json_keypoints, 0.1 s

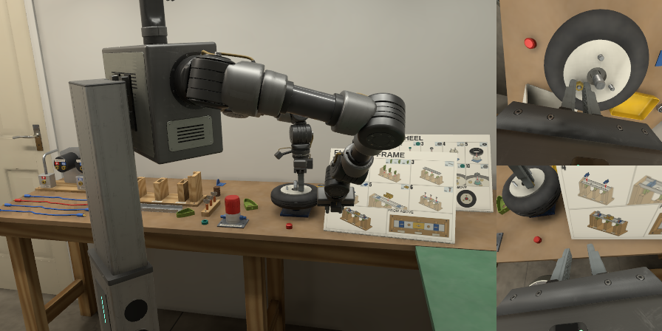R 552 -132 916, 46 54 -71, 76 -64 0, 30. L 624 120 911, 0 0 -100, 68 74 0, 13. Base. Camera -381 -1099 1444, 51 81 -27, 84 -55 -5
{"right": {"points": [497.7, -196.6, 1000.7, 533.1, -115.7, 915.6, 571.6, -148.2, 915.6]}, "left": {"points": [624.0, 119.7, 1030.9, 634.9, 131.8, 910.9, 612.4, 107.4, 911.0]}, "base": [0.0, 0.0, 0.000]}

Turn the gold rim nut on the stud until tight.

{"right": {"points": [497.8, -196.4, 1000.6, 533.1, -115.5, 915.6, 571.7, -148.0, 915.6]}, "left": {"points": [624.1, 119.3, 1030.7, 633.1, 123.1, 910.7, 614.2, 115.9, 910.8]}}
